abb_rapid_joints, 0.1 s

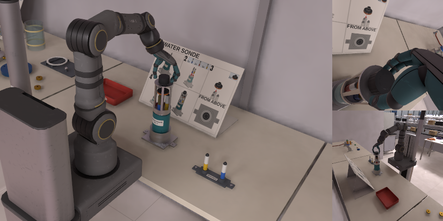R joints 4 -9 15 114 -28 65 77, 413 3 275, -7 10 -99, 54 -83 -12, 48, tips 13 9 104, 20 70 105, 6 70 105. Torso joints 589. Base. Camera -592 -670 889, 71 46 -53, 58 -81 7
MoveAbsJ [4.3,-8.6,14.8,113.6,-27.9,65.2,77.1], vmax, fine, tool0;
g_MoveTo 48.4;
Set_thumb [12.8,8.7,104.2];
Set_index [19.9,69.8,105.0];
Set_middle [5.6,69.5,105.0];
Set_torso [589.2];
Set_base [0.0,0.0,0.0];

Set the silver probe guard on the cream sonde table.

MoveAbsJ [4.5,2.6,18.7,102.3,-29.9,85.3,111.1], vmax, fine, tool0;
g_MoveTo 48.6;
Set_thumb [12.8,8.7,104.1];
Set_middle [5.6,69.3,105.0];
Set_base [0.2,0.0,0.0];
